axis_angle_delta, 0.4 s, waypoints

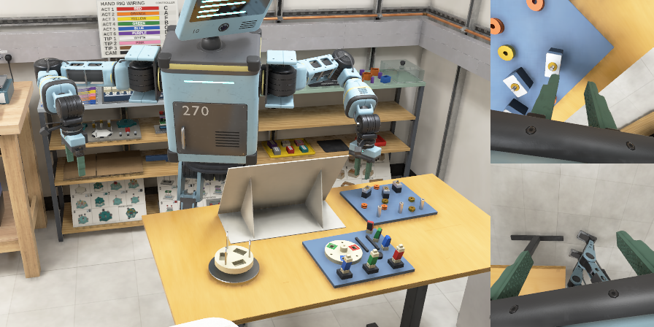R 304 -431 224, 0 -1 -100, -81 -58 1, 110. L 42 576 97, 0 1 -100, -66 -75 -1, 34. Base. Camera 1931 186 1074, -89 -3 -45, -4 100 2

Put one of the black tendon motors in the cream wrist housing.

right position: 0.0 0.0 0.1; rotation: 0.05 -1.00 -0.01 0.1
left position: 1.1 0.9 0.6; rotation: 0.00 -0.05 1.00 1.0
